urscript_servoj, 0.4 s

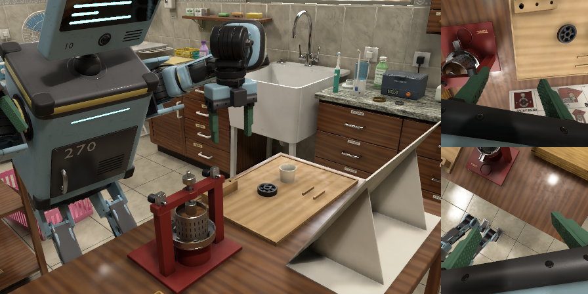R joints 149 73 -69 124 -59 98 -163, 371 -284 323, 30 31 -90, 70 -71 -1, 110. L joints 144 30 -89 88 109 -103 -135, 526 152 250, 1 0 -100, 26 97 0, 76. Torso joints 352. Base. Camera 1143 -431 577, -69 61 -39, 67 74 -2
servoj([2.6049, 1.2706, -1.2091, 2.1595, -1.0371, 1.7105, -2.8455]) # right
rq_move(0) # right
servoj([2.5102, 0.5313, -1.5589, 1.5378, 1.9065, -1.7900, -2.3595]) # left
rq_move(79) # left
set_torso([0.352])
set_base([0.000, 0.000, 0.0000])

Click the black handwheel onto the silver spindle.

servoj([2.4703, 0.7876, -1.5909, 1.7250, 1.8575, -1.7649, -2.2784]) # left
set_base([0.000, 0.000, 0.0003])
